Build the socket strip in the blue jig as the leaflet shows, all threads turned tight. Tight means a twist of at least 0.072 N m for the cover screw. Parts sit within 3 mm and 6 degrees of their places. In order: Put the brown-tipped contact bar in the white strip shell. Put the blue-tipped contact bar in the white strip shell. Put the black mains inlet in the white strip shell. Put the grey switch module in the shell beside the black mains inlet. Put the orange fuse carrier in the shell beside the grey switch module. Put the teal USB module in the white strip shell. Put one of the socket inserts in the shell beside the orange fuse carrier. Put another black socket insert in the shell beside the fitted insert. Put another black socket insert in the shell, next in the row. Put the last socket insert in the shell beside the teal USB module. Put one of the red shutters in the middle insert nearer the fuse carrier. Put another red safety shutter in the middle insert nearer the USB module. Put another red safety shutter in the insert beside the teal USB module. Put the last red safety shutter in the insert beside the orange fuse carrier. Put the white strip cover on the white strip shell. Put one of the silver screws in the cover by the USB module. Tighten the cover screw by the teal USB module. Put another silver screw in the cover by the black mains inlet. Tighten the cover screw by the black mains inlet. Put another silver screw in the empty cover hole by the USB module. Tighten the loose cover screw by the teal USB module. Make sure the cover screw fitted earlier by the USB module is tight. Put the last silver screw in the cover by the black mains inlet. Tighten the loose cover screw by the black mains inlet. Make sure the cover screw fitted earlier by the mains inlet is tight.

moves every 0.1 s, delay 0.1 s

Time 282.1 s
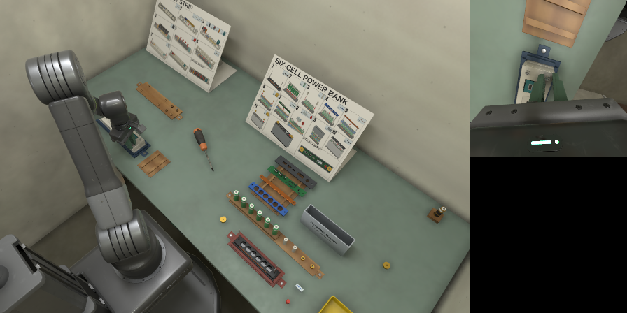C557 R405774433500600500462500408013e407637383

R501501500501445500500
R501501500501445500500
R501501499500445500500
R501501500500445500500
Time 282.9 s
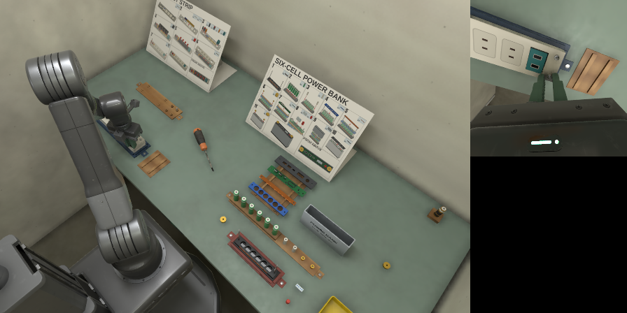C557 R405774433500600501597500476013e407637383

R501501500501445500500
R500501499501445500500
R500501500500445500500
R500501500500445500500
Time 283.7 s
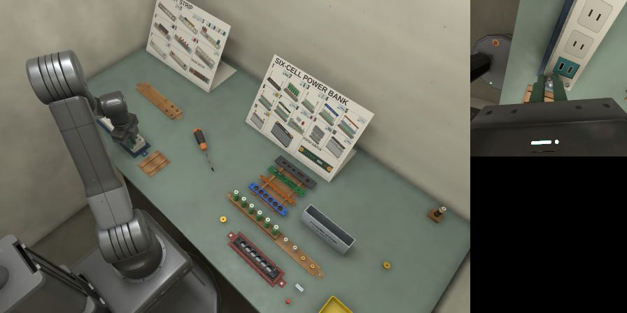C557 R405774433500600500519500598013e407637383

R501501500500445500500
R501501500501445500500
R501501500501445500500
R501501500501448500500
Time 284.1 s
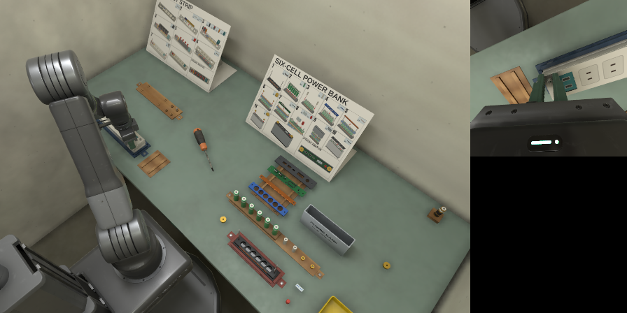C557 R405774433499600500442500582013e407637383

R501501501501467500487
hold
R500501500500498500500
hold
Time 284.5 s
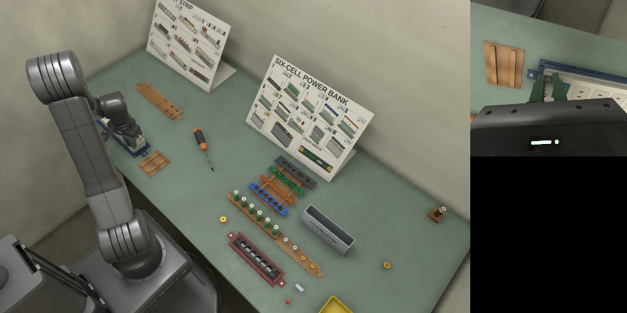C557 R405774433500600500411500545013e407637383

R501501500
hold
hold
R500504501
R500506501501504500500
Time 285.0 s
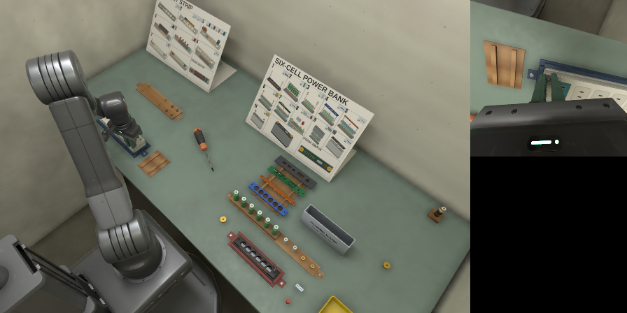C557 R405774433500600500410500544008e407637383

R500506501501523500500
R500506501500544501500
R500506501500554501500
R501506500500556500500
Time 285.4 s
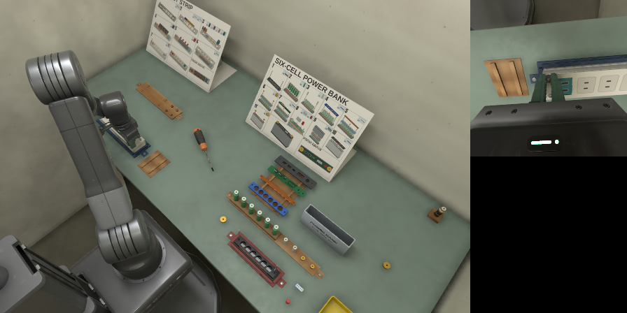C557 R405774433500600500435500576008e407637383

R501506499500556500500
R501506499500556501500
R501506498500556501500
R501506498500556501500
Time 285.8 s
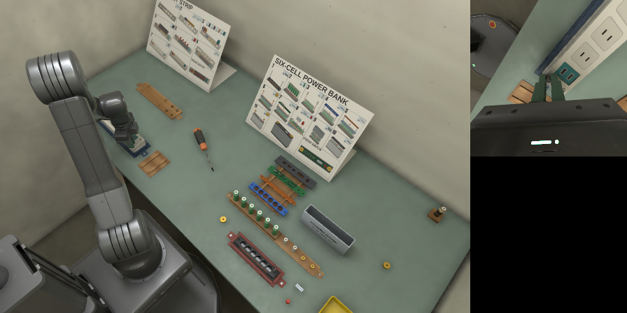C557 R405774433500600501510499600008e407637383

R501506497500556500500
R501506497500557501500
R501506497500557501500
R501506497499557501500
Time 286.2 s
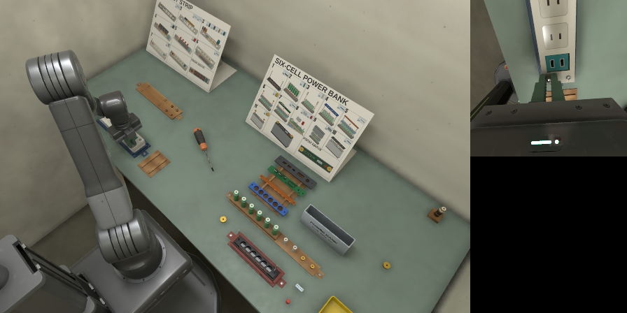C557 R405774434500600501579499562008e407637383

R500506497499556501500
R500506496499556501500
R499506496500556501500
R499506497500556501500
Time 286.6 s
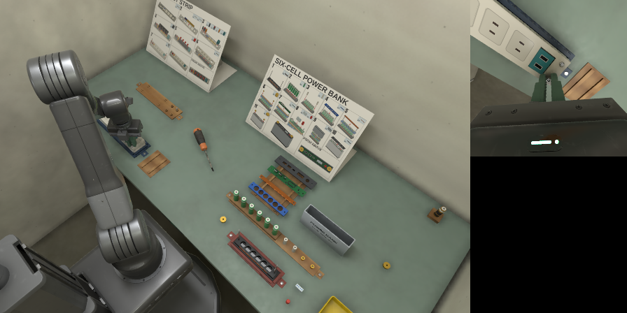C557 R405774434500600501600500496008e407638383

R499506497500556501500
R499506497500557501500
R498506498500557501500
R498506498500556501500
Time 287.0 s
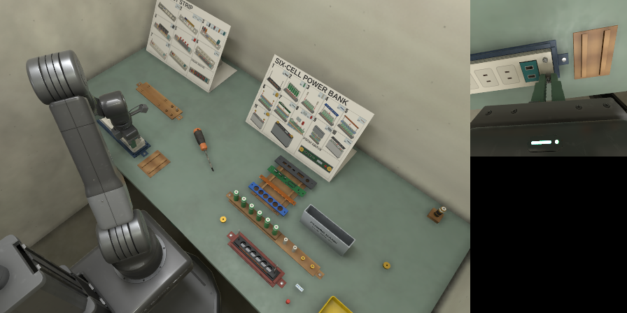C557 R405774433501600501559500419008e407637383

R499506498500556501500
R499506498500556501500
R499506498500557501500
R499506498500557501500
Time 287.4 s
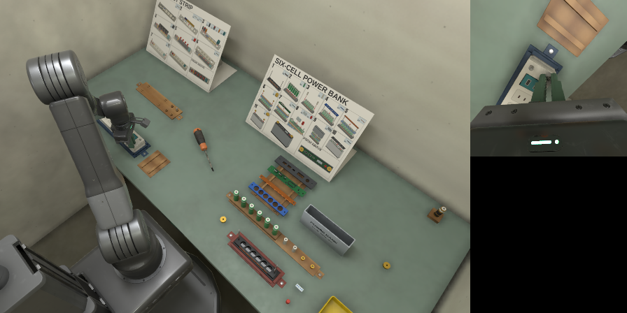C557 R405774433500600501483501402008e407637383

R499506498500556501500
R499506498500552501500
R499506498500534501500
R499506498500514501500
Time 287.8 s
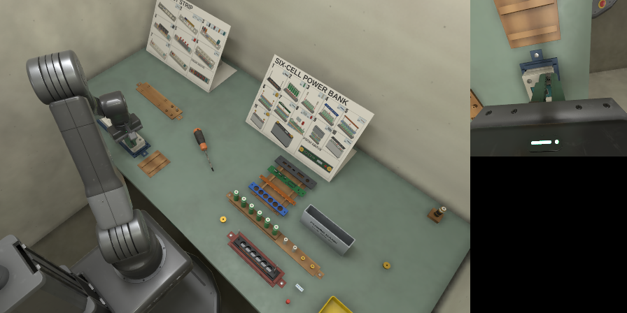C557 R405774433500600501420501440008e407637383

hold
hold
R499503498
R499500498500501500510
R499500498500501500505
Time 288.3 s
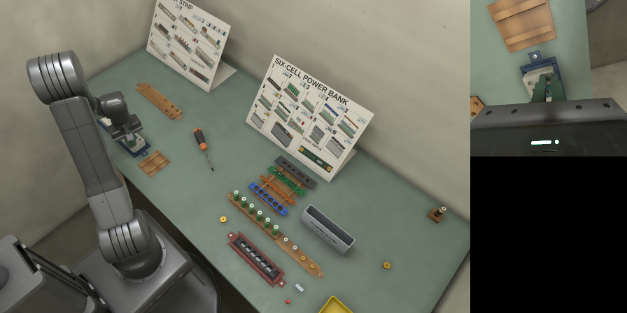C557 R405774433500600501417500444008e407637383

hold
hold
hold
hold
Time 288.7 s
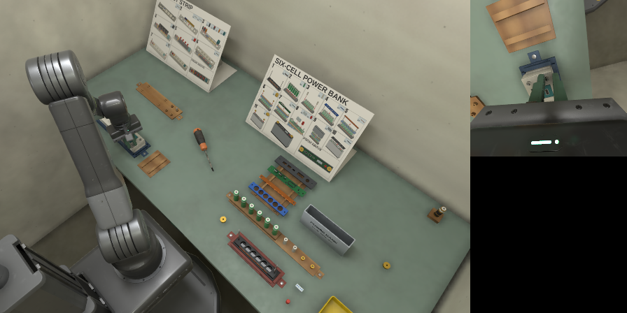C557 R405774433500600501417501444014e407637383

hold
R501499499
R501499500499496500500
R501499500499476500500
R501500500500456500500
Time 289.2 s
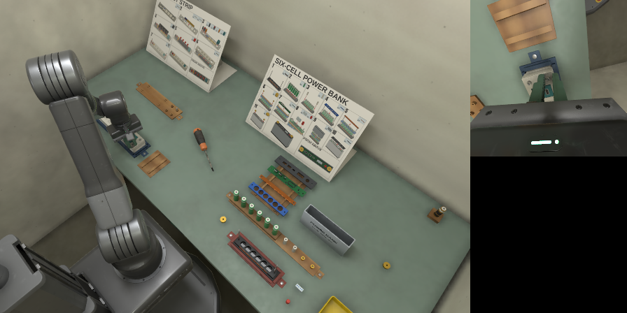C557 R405774433500600500421500439013e407637383

R501500499500447500500
R500500499500445500500
R500500499500444500500
R501500499500447500500
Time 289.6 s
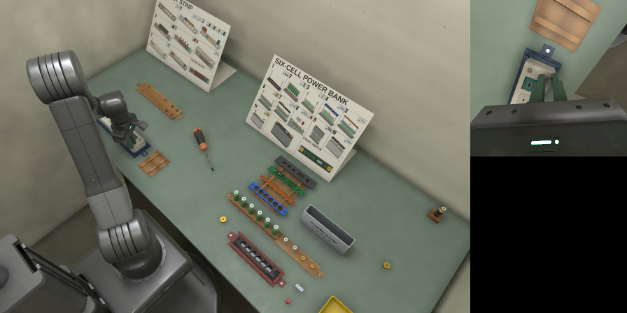C557 R405774433500600500486500401013e407637383

R501499499500467500500
R500499499500488500500
R500500499
R501500499500500500487
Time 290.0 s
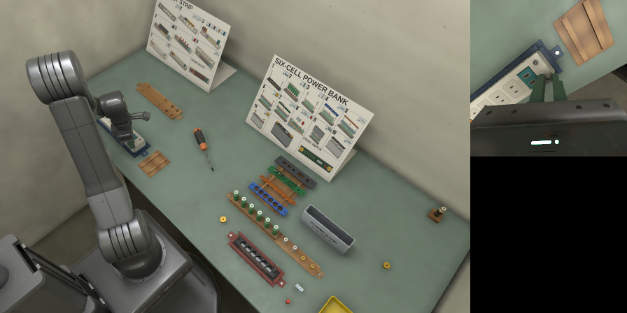C557 R405774433500600500526500403013e407637383

R501500500
hold
hold
R500500499
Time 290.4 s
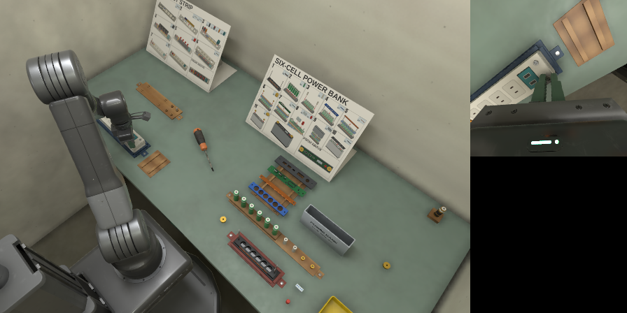C557 R405774433500600500526500403008e407637383

R500502499
R500504499500504501500
R500505499500523501500
R500505499500544500500
R500505499500555500500
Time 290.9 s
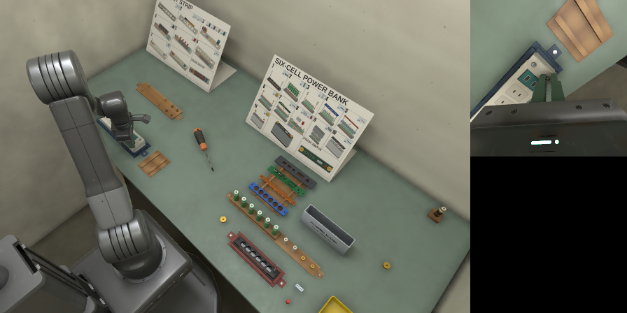C557 R405774433500600500504500400008e407637383

R500505499500558500500
R501505499500558500500
R501505499500554500500
R501505499500535500500
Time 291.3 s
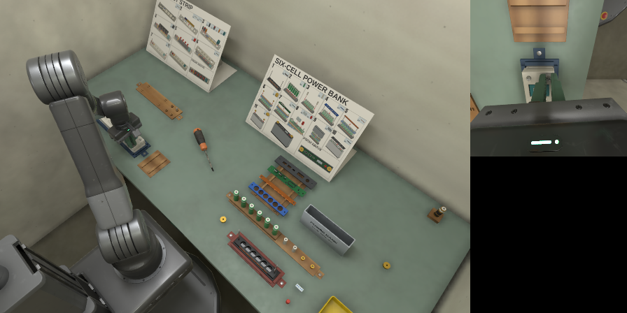C557 R405774433500600500429500429008e407638383

hold
R500505499500503500500
hold
R500504499
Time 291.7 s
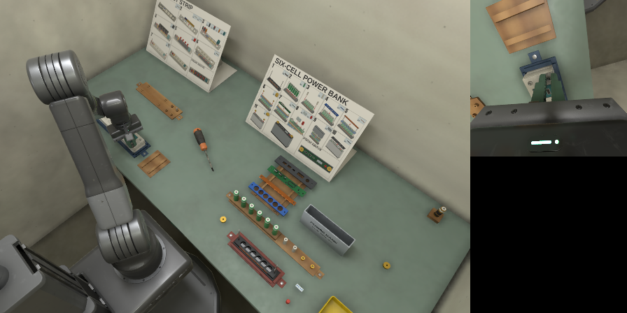C557 R405774433500600500416500445008e407638383

R500502499
R500500498500500500510
R500500498500500500505
hold
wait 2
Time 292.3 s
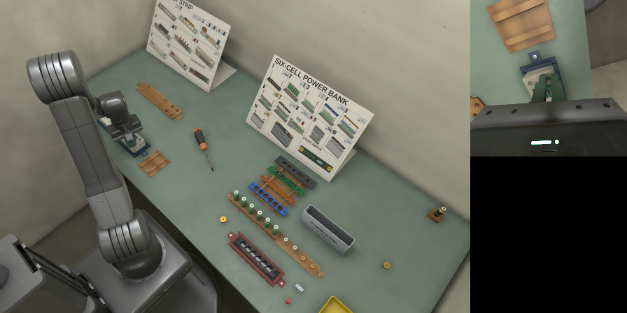C557 R405774433500600500416500446008e407637383

R501500499
hold
R501499499
R501499499500496500500
R500499499500476500500
R500499500500456500500
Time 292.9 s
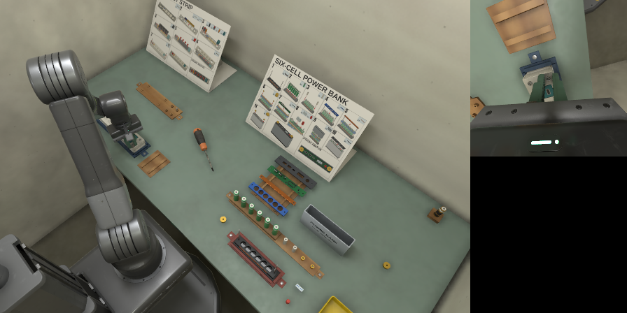C557 R405774433500600500417500444013e407637383

R500499500500446500500
R501500499500444500500
R501500499500443500500
R500500499500443500500
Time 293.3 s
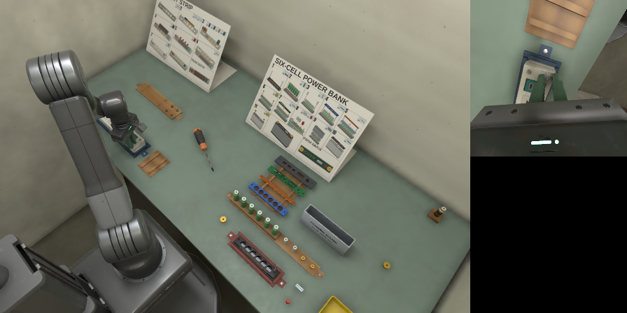C557 R405774433500600500475500403013e407637383

R500500499500443500500
R500500499500443500500
R501499500500443500500
R501499500500443500500
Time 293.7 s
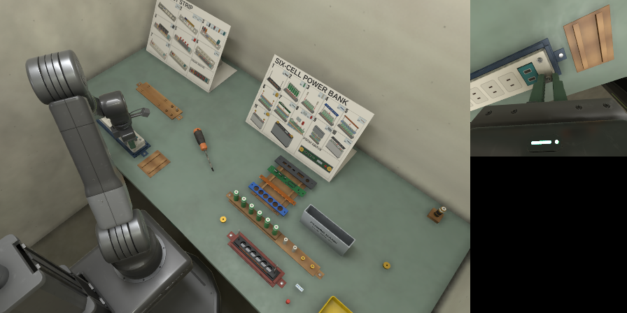C557 R405774433500600500556500417013e407637383

R501500499500443500500
R500500499500443500500
R500500499500444500500
R500499499500444500500
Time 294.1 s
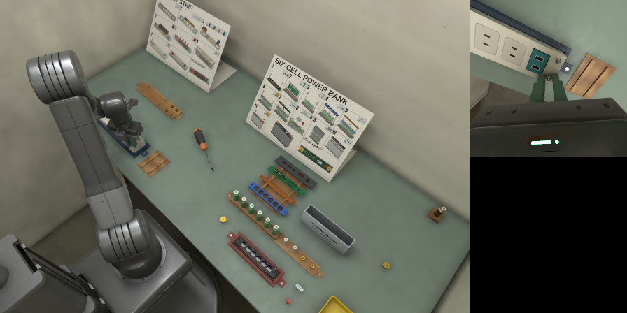C557 R405774433500600500599500486013e407637383

R501500499500443500500
R501500500500443500500
R500500500500443500500
R500500499500443500500
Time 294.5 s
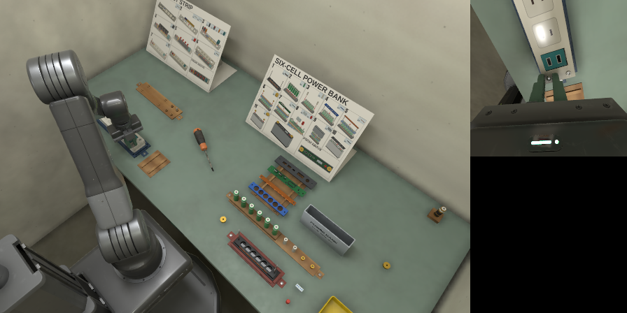C557 R405774433500600500583500555013e407637383

R500500499500443500500
R501500499500443500500
R500500500501443500500
R500500499501444500500
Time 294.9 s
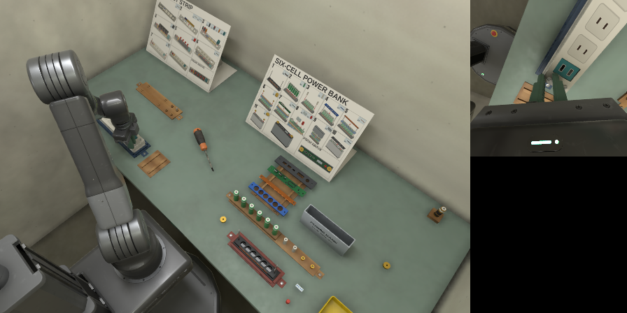C557 R405774433500600500504500600013e407637383

R500499499500443500500
R501499499500447500500
R501500500500466500500
hold
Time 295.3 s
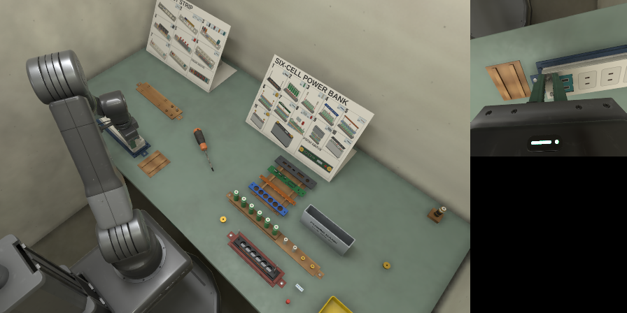C557 R405774433500600500436500577013e407637383

hold
R501499499500500500487
hold
hold
R500500499
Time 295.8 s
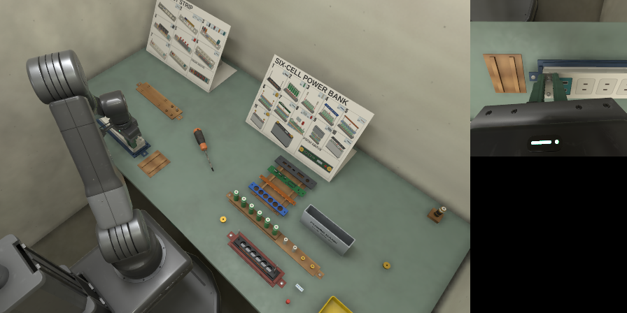C557 R405774433500600500422500563013e407637383

hold
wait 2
R500503499
R500505499500504500500
R500505499500523500500
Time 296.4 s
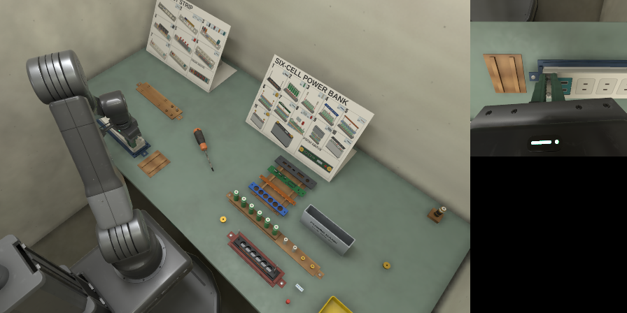C557 R405774433500600500422500563008e407637383

R500505499500545500500
R500505499500556500500
R501505499500557500500
R501505499500557500500
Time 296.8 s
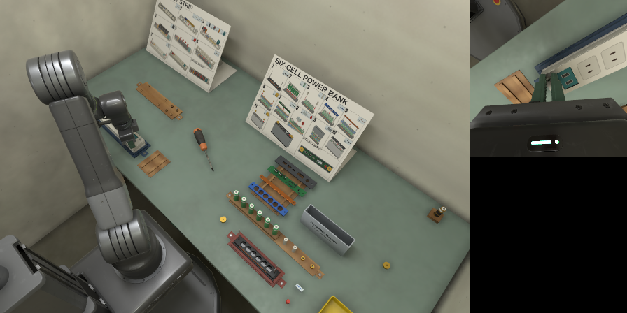C557 R405774433500600500475500597008e407638383

R501505499500558500500
R501505499500558500500
R501505499500558500500
R501505499500558500500
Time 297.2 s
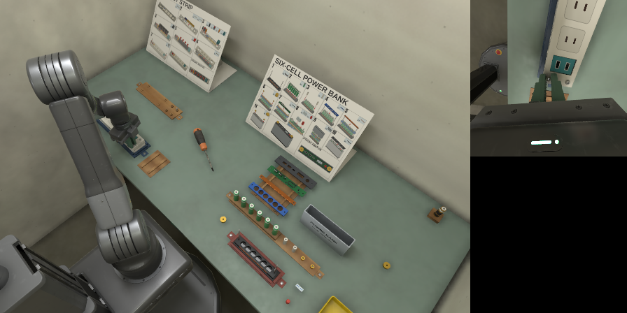C557 R405774433500600500555500584008e407638383

R500505499500558500500
R500505499500558500500
R500505499500558500500
R500505499500558500500
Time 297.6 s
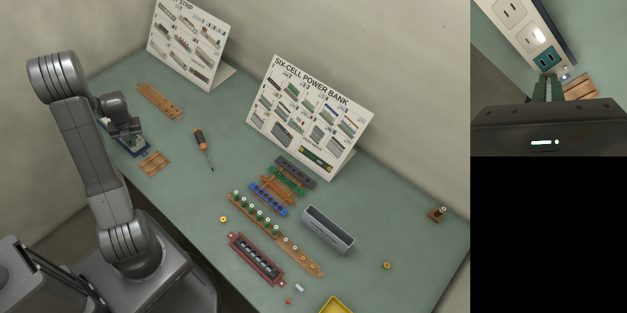C557 R405774433500600500599500515008e407638383

R500505499500558500500
R500505499500558500500
R500505499500558501500
R500505499500558500500
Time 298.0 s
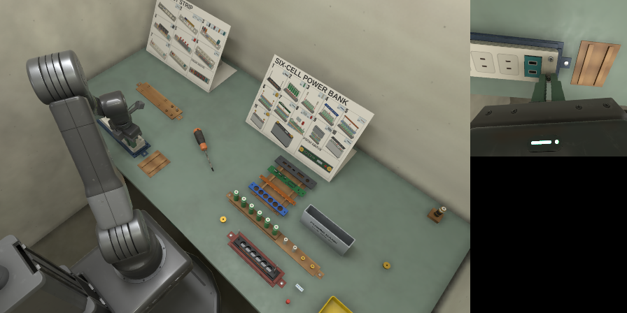C557 R405774433500600500577500436008e407638383

R500505499500558500500
R500505499500558500500
R501505499500558500500
R501505499500558500500
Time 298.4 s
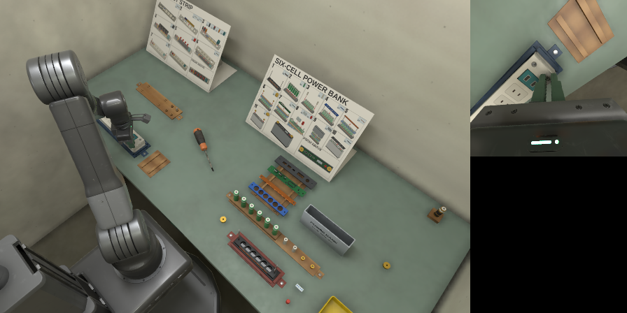C557 R405774433500600500504500400008e407638383

R501505499500558500500
R501505499500558500500
R501505499500554500500
R500505499500534500500
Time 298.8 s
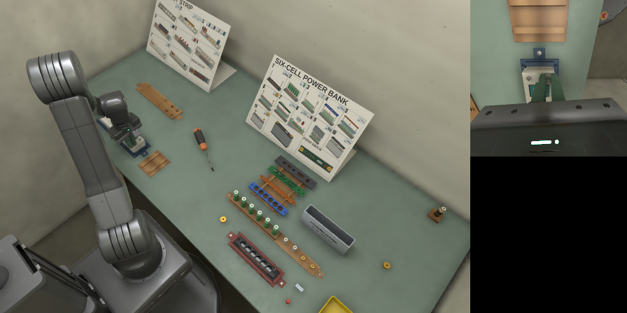C557 R405774433500600500429500430008e407638383

R500505499500514500500
hold
hold
R501502498
R501500498500500500510
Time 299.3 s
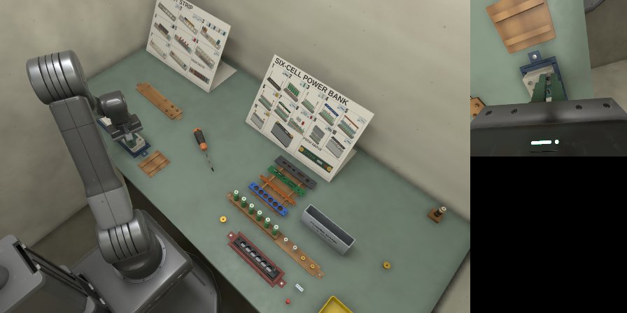C557 R405774433500600500416500446008e407638383

R501500498500500500505
hold
hold
hold
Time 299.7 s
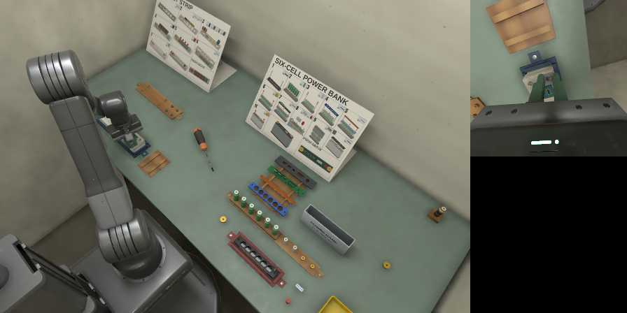C557 R405774433500600500416500446013e407637383

R500499500
R500498500500496500500
R500498500500477500500
R500499499500456500500
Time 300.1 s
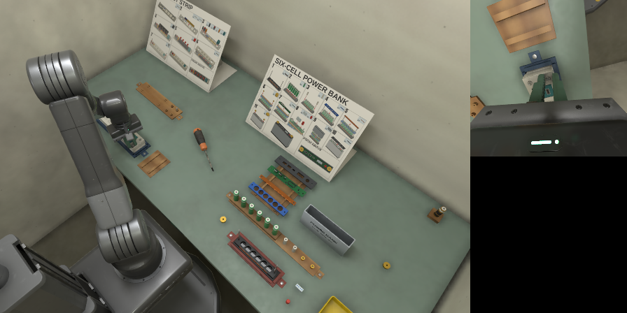C557 R405774433500600500419500441013e407637383

R500499499500445500500
R501499499500443500500
R501500500500443500500
R501500500500447500500
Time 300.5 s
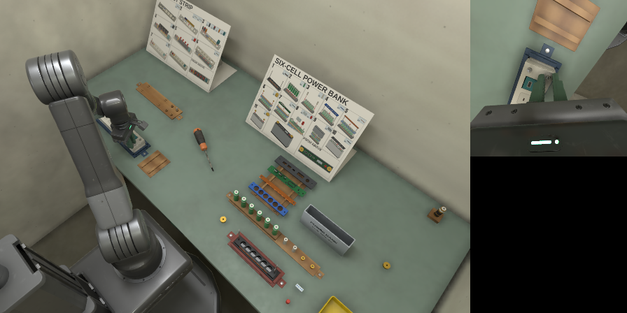C557 R405773433500600500486500401013e407637382

R500500499500467500500
R500499499500488500500
hold
R501500500500500500487
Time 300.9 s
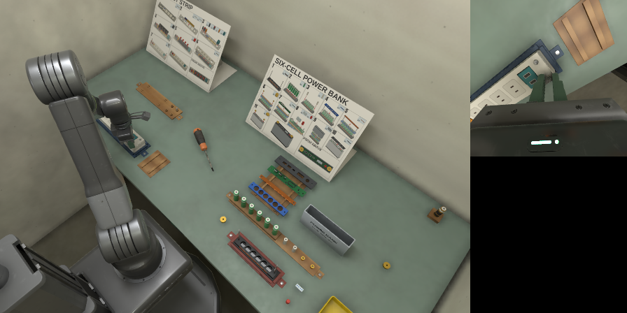C557 R405773433500600500526500403013e407637382

R501500499
hold
hold
hold
hold
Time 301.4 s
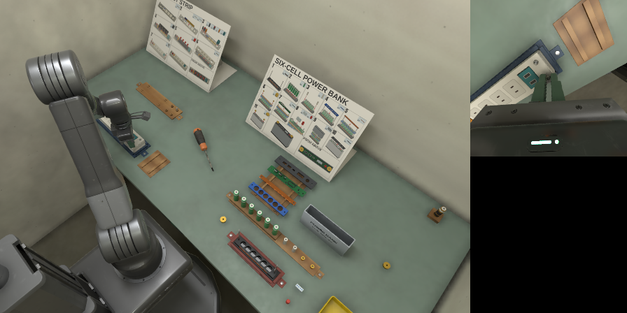C557 R405773433500600500526500403008e407637382

hold
hold
R500502499
R500503499
hold
R500504499
hold
hold
R501505499
R501506499
hold
hold
R500507499
R500508499
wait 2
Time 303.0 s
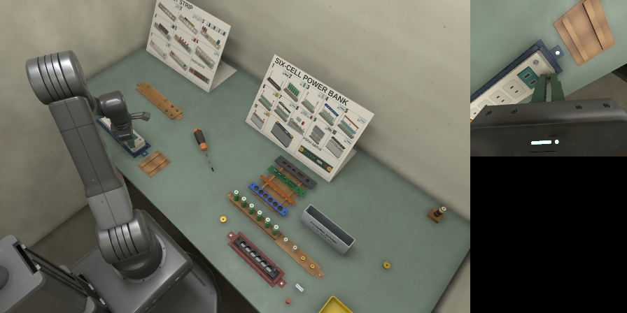C557 R405774433501600501526500403008e407637383

R501510499
R501511499
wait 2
R500511499499523501500
R500511499499546501500
R501511499500557500500
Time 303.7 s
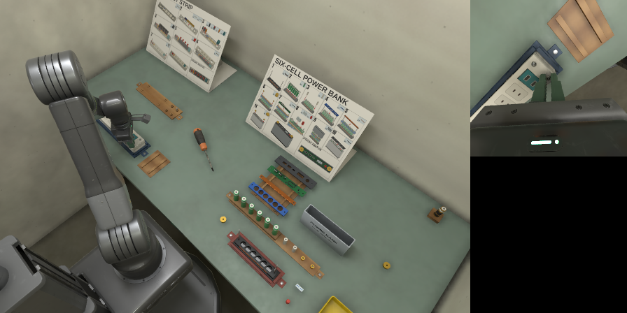C557 R405774433500600500504500400008e407638383

R501511499500558500500
R501511499500558500500
R501511499499554500500
R501511499499535500500
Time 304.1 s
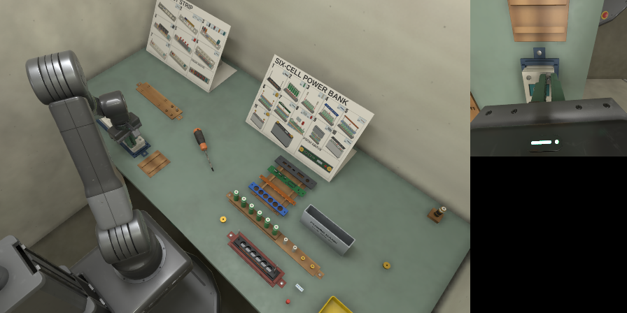C557 R405774433500600501429501429008e407638383

hold
hold
hold
R501506498
R501501498500501500510
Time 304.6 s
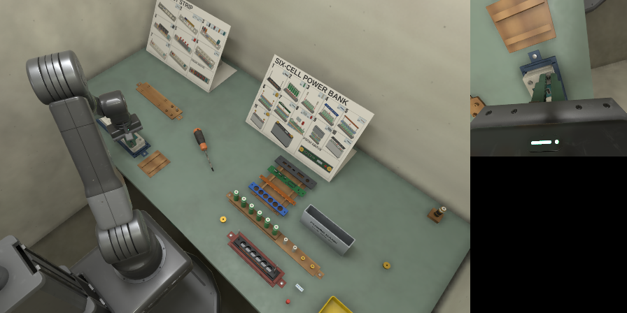C557 R405774434500600500416500445008e407638383

R501500498500501500505
hold
hold
hold
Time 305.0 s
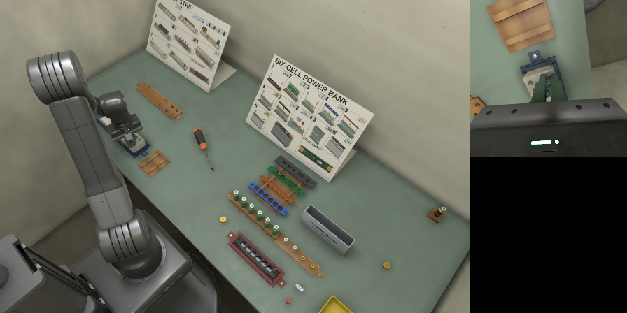C557 R405774434500600500416500446012e407637383

hold
R500499499
hold
R500498500500495500500
R500499500500476500500
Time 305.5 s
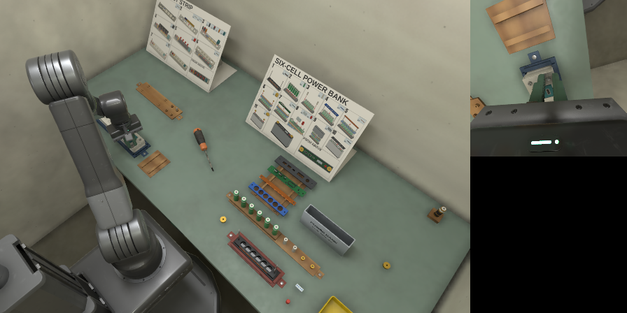C557 R405774433500600500416500446013e407637383

R501499500500456500500
R501500499500445500500
R500500499500443500500
R500500499500443500500
